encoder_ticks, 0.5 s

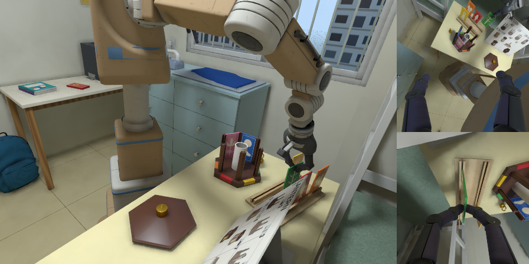R joints 90 71 -121 90 -38 0 4, 410 -482 211, 33 12 -94, -26 96 3, 0, tips 0 -5 145, 0 9 146. L joints 107 36 -57 142 -80 24 -93, 263 99 521, 14 -47 -87, -55 -77 33, 126, tips 0 75 146, 0 -74 147. Torso joints 656. Base. Camera -94 -895 597, 35 82 -45, 93 -35 7
3067,2855,669,3078,1620,2045,2098,0,0,-5,145,0,9,146,3270,2462,1401,3659,1141,2323,989,126,0,75,146,0,-74,147,656,0,0,2048

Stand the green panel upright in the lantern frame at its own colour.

3224,2876,748,3172,1394,2080,2097,0,0,19,130,0,-25,122,3270,2462,1401,3658,1141,2322,988,126,0,75,146,0,-74,147,656,0,0,2048
